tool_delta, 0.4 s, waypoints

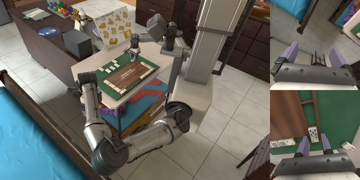R 25 964 1336, 0 100 0, -76 0 65, 36. L -179 707 565, 0 100 0, 32 0 95, 94. Base. Camera 1010, 2 72 70, 100 -3 0

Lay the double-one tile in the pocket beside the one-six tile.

R397567485500500448500 L500500500 B500500500
